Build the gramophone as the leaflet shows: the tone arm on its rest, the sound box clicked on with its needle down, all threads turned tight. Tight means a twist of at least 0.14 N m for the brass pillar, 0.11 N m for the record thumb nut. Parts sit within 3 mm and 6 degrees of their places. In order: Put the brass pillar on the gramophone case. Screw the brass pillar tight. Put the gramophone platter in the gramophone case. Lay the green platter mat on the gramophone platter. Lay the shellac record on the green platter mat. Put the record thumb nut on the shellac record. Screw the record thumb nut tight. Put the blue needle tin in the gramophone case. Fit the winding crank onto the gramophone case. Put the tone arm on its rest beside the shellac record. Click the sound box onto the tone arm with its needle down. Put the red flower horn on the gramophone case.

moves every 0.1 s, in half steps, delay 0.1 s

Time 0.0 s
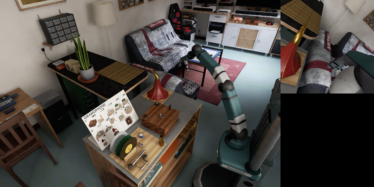C537 R580692586500600500456500590096t515488623i521606624m504606625e632681491

hold
R500498500
R500494500e500494500
R500488500e500486500
R500480500e500476498
R500472500e500472500
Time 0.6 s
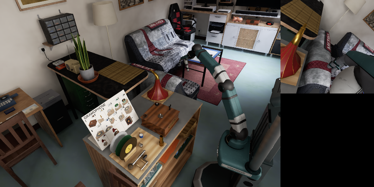C537 R580691586500600500456500590096t515488623i521606624m504606625e631680491

R500466500e500464500
R500460500e500460500
R500454500e500458500
R500450500e498460504
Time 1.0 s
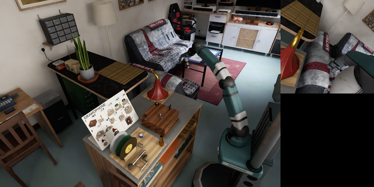C537 R580684586500600500456500590096t515488623i521606624m504606625e631673491

R500446500e497462508
R500450500e497460506
R500456500e500458500
R500458500e500456498
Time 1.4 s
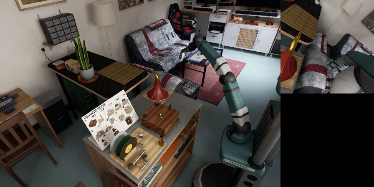C537 R580673586500600500456500590096t515488623i521606624m504606625e631664492

R500458500e500456498
R500458500e500458500
R500456500e500458502
R500456500e500456500
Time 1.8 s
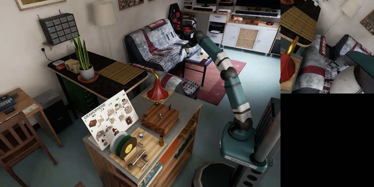C537 R580665586500600500456500590096t515488623i521606624m504606625e631655492

R500456500e500456500
R500454500e500458500
R500456500e500456500
R500460500e502454498
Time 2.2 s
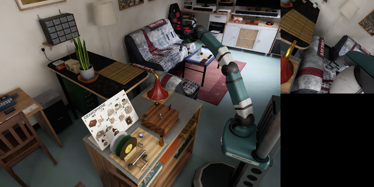C537 R580655586500600500456500590096t515488623i521606624m504606625e631646492

R500458500e500456500
R500456500e500458500
R500456500e500458500
R500458500e500456498
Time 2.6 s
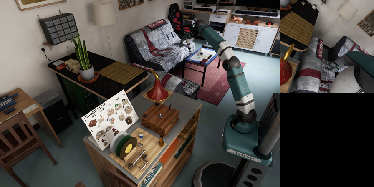C537 R580646586500600500456500590096t515488623i521606624m504606625e631637492

R500456500e500458500
R500456500e500458500
R500458500e500456500
R500460500e502454498
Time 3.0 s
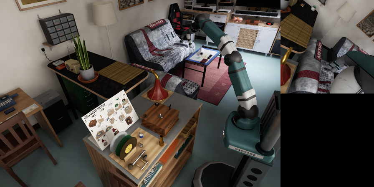C537 R580637586500600500456500590096t515488623i521606624m504606625e631628492

R500456500e500456500
R500456500e500456500
R500456500e500456500
R500456500e500456500
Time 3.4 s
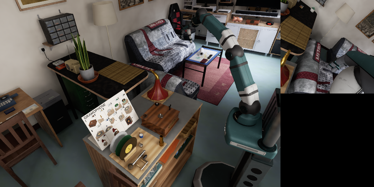C537 R580628586500600500456500590096t515488623i521606624m504606625e631619492

R500454500e500458500
R500458500e500456498
R500456500e500456500
R500456500e500456498
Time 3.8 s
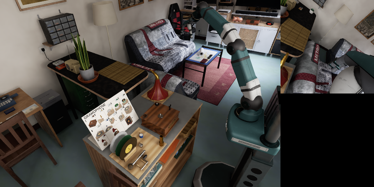C537 R580619586500600500456500590096t515488623i521606624m504606625e631610492

R500456500e500456500
R500456500e500456500
R500456500e500456498
R500456500e500456498
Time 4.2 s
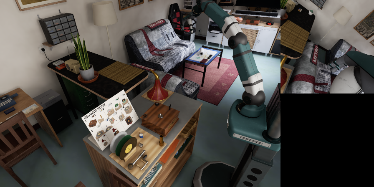C537 R580610586500600500456500590096t515488623i521606624m504606625e631601492

R500456500e500456500
R500456500e500456498
R500460500e502454498
R500462500e503452494
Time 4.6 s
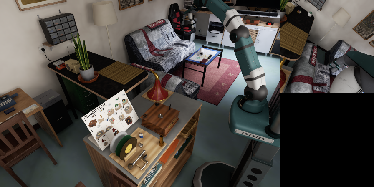C537 R580601586500600500456500590096t515488623i521606624m504606625e631591492

R500468498e503452492
R500474498e503464494
R500482500e502478498
R500490502e500490500
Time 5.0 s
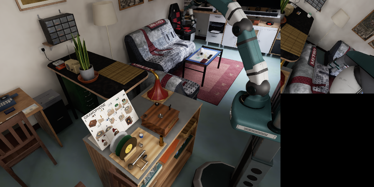C537 R580594586500600500456500590096t515488623i521606624m504606625e632582491

hold
hold
hold
R500496498
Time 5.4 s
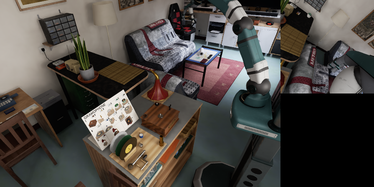C537 R580593586500600500456500590096t515488623i521606624m504606625e632581491

R500486500e500488500
R500470500e500470500
R500458500e500458500
R500458500e500456498
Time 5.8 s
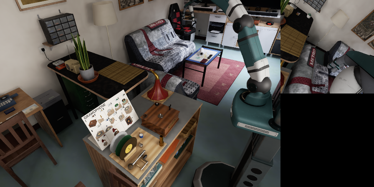C537 R580588586500600500456500590096t515488623i521606624m504606625e631578491

R500470500e500466498
R500486500
hold
hold
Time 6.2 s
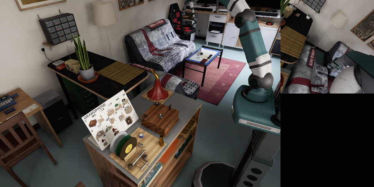C537 R580583586500600500456500590096t515488623i521606624m504606625e632571491

hold
hold
B500500502
B500500506
B500500512
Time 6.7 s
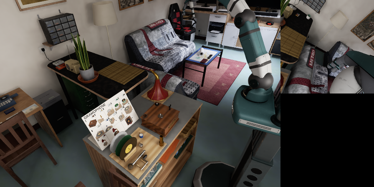C537 R580583586500600500455500590096t515488623i521606624m504606625e631571491

B500500518
B500500525
R498500498 B500500531
B500500536
